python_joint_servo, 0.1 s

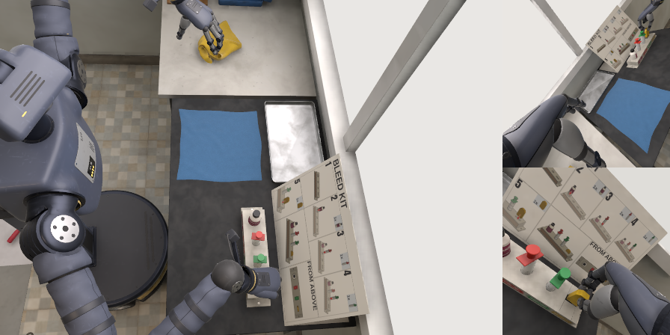R joints 46 67 -40 112 54 -75 40, 544 -357 918, 0 -1 -100, 100 -7 0, 7, tips 15 35 124, 24 57 125, 5 56 126, -10 43 56, -22 42 51. L joints 5 125 9 114 133 -52 -8, 441 310 1133, 0 0 -100, -86 52 0, 96, tips 15 12 123, 21 -106 124, 4 -106 125, -13 -107 122, -28 -104 102. Torso joints 631. Base. Camera 368 -518 1995, 17 42 -89, 98 -16 11
right.servo_j([0.807, 1.175, -0.699, 1.946, 0.948, -1.304, 0.702])
right.gripper.move(0.007)
right.move_thumb(0.015, 0.035, 0.124)
right.move_index(0.024, 0.057, 0.125)
right.move_middle(0.005, 0.056, 0.126)
right.move_ring(-0.010, 0.043, 0.056)
right.move_little(-0.022, 0.042, 0.051)
left.servo_j([0.096, 2.182, 0.164, 1.992, 2.316, -0.903, -0.141])
left.gripper.move(0.096)
left.move_thumb(0.015, 0.012, 0.123)
left.move_index(0.021, -0.106, 0.124)
left.move_middle(0.004, -0.106, 0.125)
left.move_ring(-0.013, -0.107, 0.122)
left.move_little(-0.028, -0.104, 0.102)
torso.move(0.631)
base.move(0.000, 0.000, 0.000)

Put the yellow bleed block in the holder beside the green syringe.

right.servo_j([0.799, 1.185, -0.697, 1.942, 0.963, -1.268, 0.654])
right.gripper.move(0.000)
right.move_thumb(0.017, 0.052, 0.118)
right.move_index(0.022, 0.049, 0.122)
right.move_middle(0.005, 0.046, 0.121)
right.move_ring(-0.010, 0.044, 0.055)
